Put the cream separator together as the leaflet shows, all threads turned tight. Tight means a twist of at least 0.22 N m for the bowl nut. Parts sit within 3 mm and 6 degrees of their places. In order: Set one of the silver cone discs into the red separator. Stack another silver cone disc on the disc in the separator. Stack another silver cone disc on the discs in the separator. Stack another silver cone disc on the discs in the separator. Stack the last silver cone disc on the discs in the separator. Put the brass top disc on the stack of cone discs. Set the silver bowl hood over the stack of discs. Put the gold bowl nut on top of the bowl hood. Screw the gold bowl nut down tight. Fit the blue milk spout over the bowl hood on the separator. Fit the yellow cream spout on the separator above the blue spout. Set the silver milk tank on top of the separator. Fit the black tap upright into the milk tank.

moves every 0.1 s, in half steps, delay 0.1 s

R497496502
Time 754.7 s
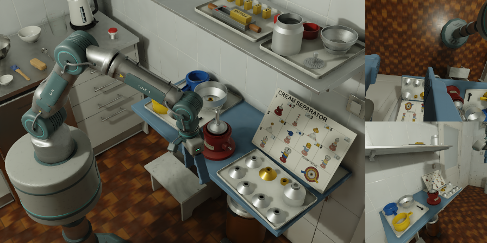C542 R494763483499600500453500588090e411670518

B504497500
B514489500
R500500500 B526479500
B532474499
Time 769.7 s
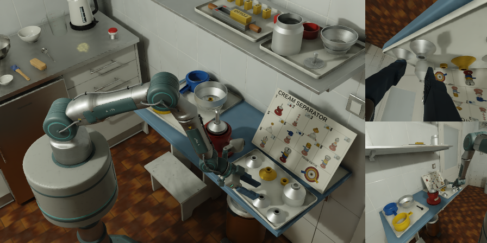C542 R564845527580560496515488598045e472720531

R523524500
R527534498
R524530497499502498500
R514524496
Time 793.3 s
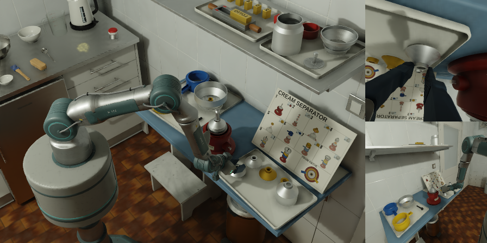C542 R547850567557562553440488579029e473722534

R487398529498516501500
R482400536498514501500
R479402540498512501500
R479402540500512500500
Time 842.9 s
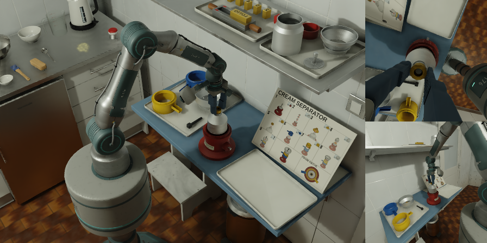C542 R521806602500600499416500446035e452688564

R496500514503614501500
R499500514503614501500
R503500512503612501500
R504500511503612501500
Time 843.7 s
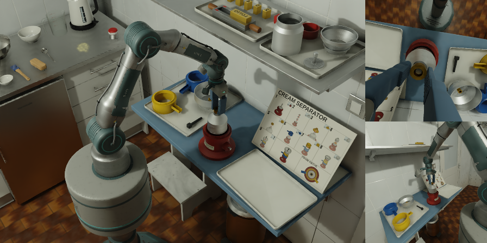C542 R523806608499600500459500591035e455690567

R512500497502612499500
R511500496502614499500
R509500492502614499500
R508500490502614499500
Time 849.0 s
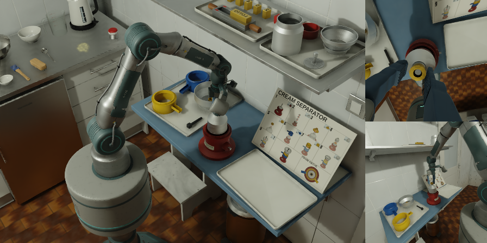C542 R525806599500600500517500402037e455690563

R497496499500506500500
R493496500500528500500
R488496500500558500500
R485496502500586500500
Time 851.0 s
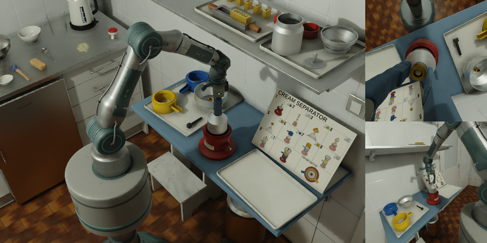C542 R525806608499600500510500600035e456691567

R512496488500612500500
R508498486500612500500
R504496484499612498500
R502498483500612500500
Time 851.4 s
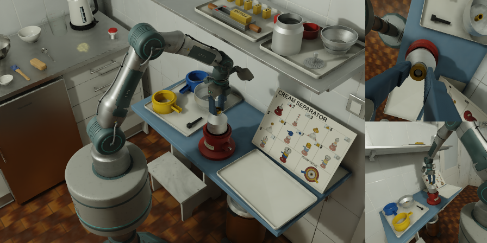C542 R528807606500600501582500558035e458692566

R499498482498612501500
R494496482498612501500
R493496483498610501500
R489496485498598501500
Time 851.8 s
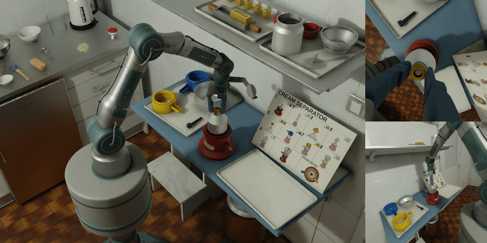C542 R529807603501600501597499476035e457691565

R489496490499580503500
R491496493499546503500
hold
hold
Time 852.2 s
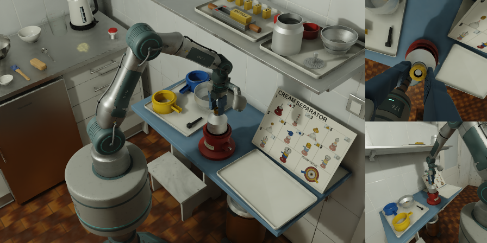C542 R528807601501600500567499426035e456690564

hold
R497496499501500502510
R499496498501496502508
R503496501500472500500
R506498503500442500500
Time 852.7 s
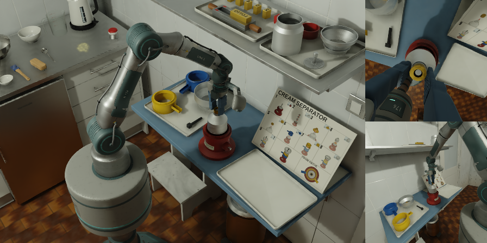C542 R528807601501600500568499426036e456690564

R508500509500414500500
R507498517500396500500
R502496520500388500500
R497498518500388500500
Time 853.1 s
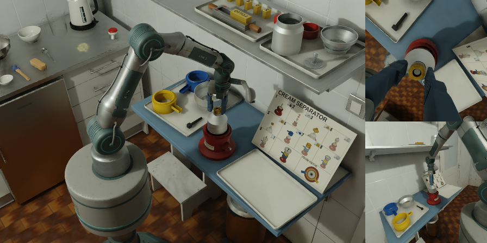C542 R530807603500600500598500478043e458692565

R492498518502388499500
R490498518502388499500
R485496514502388499500
R483498510500388500500
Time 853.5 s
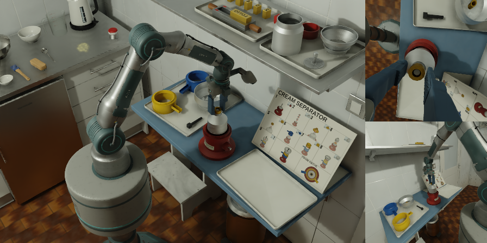C542 R529807607500600500580500559043e458692567

R481498507500388500500
R480498505500388500500
R478496499502388499500
R478496494502388499500
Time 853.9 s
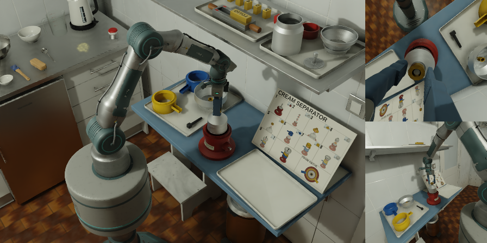C542 R525807609500600500507500600043e456691568

R479496492500388500500
R481498488498386501500
R485498483498386501500
R488498479500388500500
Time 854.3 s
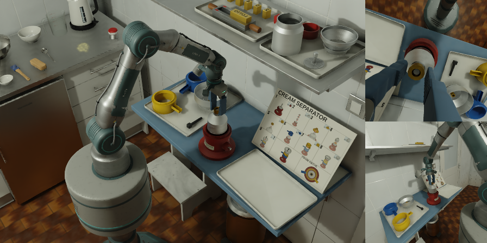C542 R521806608500600500429500570043e453690566

R492498479500388500500
R497498479498388501500
R501498478498388501500
R507498480500388500500
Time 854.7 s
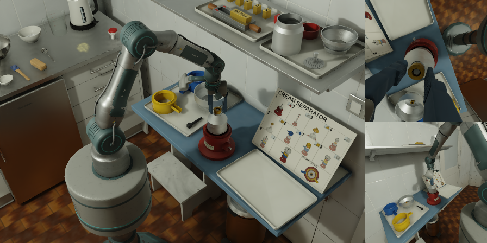C542 R519807603500600500400500492043e452688564

R510496482499388498500
R511496484499388498500
R513498487499388498500
R517498493499390498500
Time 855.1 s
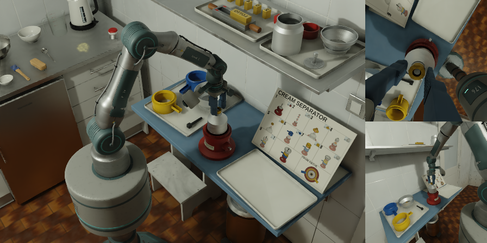C542 R521806600500600500441500419043e453688563

R516498500499402498500
R511498503499420498481
R504498502500454500500
hold
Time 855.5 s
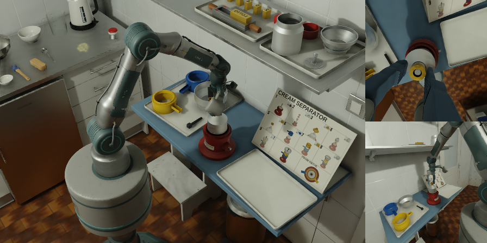C542 R525807599500600500511500401043e455689563

R497498499
R497498499499504498500
R495498499500528500500
R490498499500558500500
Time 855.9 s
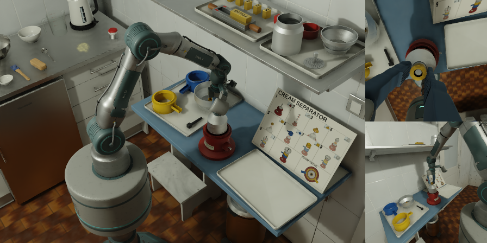C542 R525806600500600499517499401034e455690563

R485498502500586500500
R484498505501604502500
R483498507501610502500
R485498511501612502500
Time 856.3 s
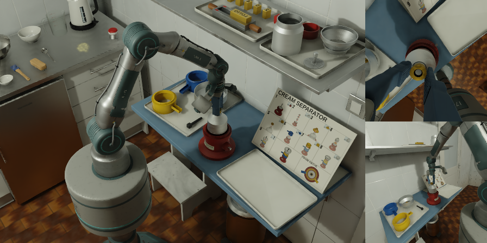C542 R523807600500600499458499409034e453689563

R489498513503612501500
R492498514503612501500
R495498515503612501500
R497498515503612501500
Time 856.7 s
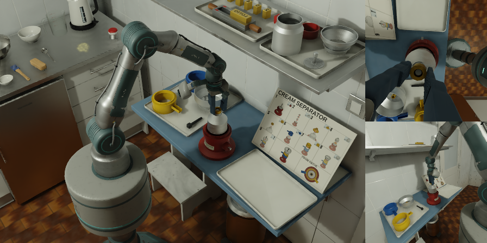C542 R520807603500600499404499473034e453689564

R502498515503612501500
R505498513503614501500
R509498511502614499500
R511498510502612499500
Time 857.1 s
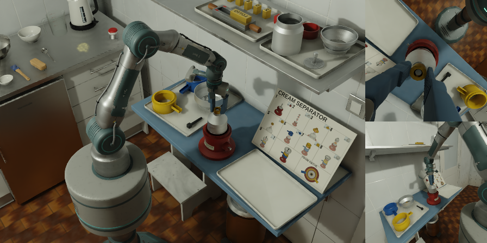C542 R521807606499600499417500556034e454690566

R513498506502612499500
R514498504502612499500
R513498499502612499500
R514498496502612499500
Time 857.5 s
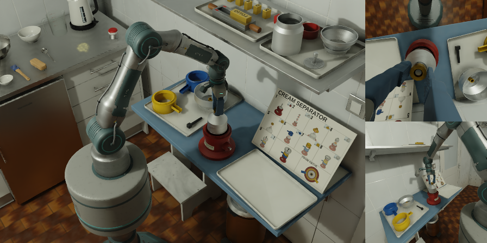C542 R524807608499600500488500599034e456691567

R512498493502612499500
R510498489502612499500
R508498486499612498500
R505498485499612498500
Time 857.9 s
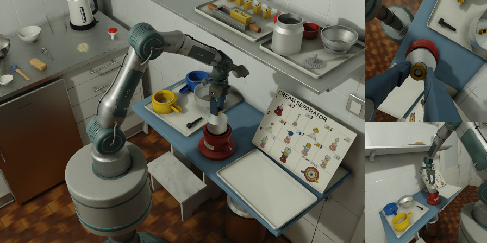C542 R527807607499600501567500574034e458692567

R502498483500614500500
R499498482500614500500
R494498482498612501500
R493498483498608501500
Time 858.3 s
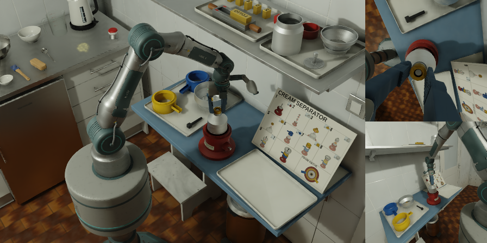C542 R529807604501600501600499496034e458691565

R490498487499598503500
R489498490499580503500
R492498495499546503500
hold
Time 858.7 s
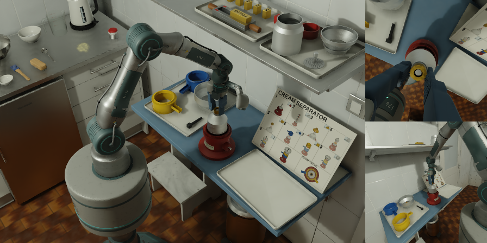C542 R528807601501600500572499430034e456690564

hold
R497498499501500502500
R497498499501500502510
R499498498501500502509
R499498498501496502500
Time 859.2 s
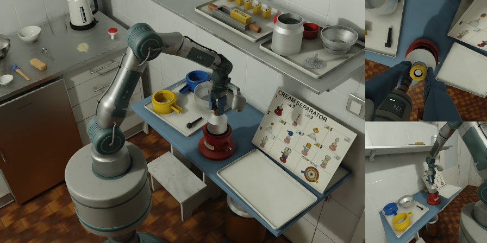C542 R527807601501600499567499426034e456690564

R503498501501472502500
R506498503500442500500
R508498509500414500500
R507496517502396499500
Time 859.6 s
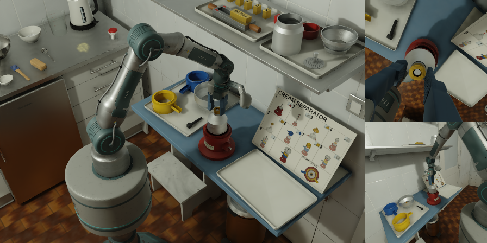C542 R529807601500600499586500450043e457691565

R502498520502390499500
R497498518502388499500
R492498518501388497500
R490496518501388497500
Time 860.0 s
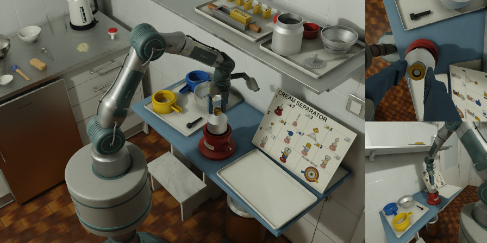C542 R529807605500600500595500531043e459692566

R485496514500388500500
R483498510500388500500
R481498507500386500500
R479498503500386500500
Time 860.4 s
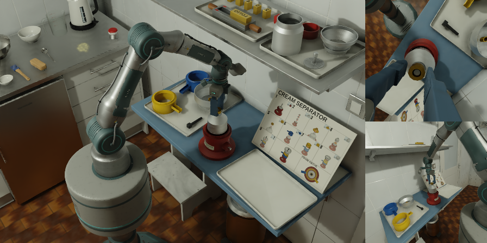C542 R526807609500600500538500592043e457692568

R478498499500388500500
R479498496501388502500
R479496492501388502500
R480498486500388500500
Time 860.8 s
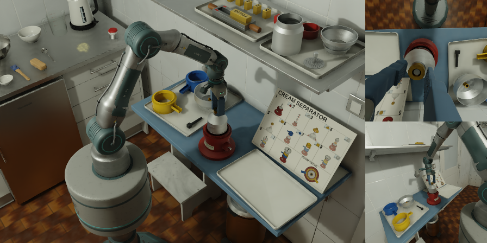C542 R522807609500600500455500589043e455691567

R485498483500388500500
R489496481500388500500
R493496481500388500500
R497498479500388500500
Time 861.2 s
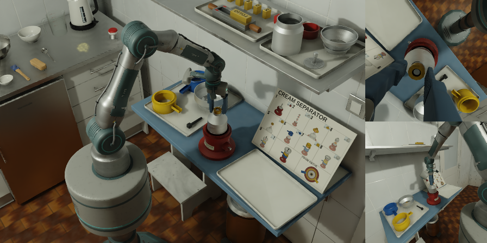C542 R519807605500600500403500524043e452689565

R501498478498388501500
R506498478497388499500
R509498481499388498500
R511498484500388500500
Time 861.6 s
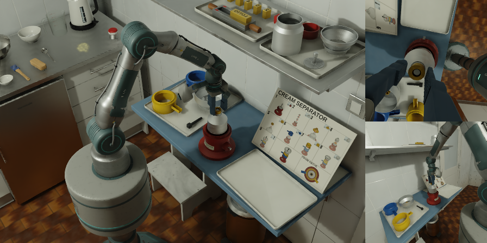C542 R520807601500600500419500442043e452688564

R515498489499388498500
R517498493499390498500
R513498499499402498500
R511498503499420498481
